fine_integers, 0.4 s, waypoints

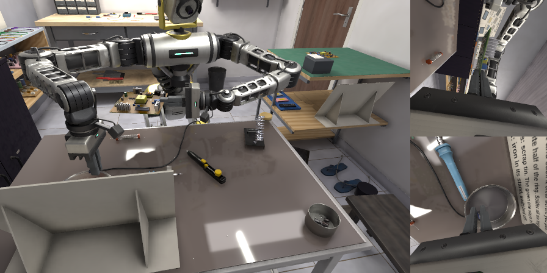R 487 -350 811, 1 -2 -100, 95 -32 2, 8. L 314 -128 899, -26 -97 0, -1 0 100, 1. Base. Camera 1014 -243 1242, -77 29 -57, 34 94 3
48719,-35007,81114,25319,18196,13,843,31372,-12818,89897,15620,-2086,-1994,94,0,0,0

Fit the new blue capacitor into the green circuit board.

45562,-32929,87451,27027,18047,6240,44,31349,-12824,89947,15581,-2084,-1991,0,0,3,3
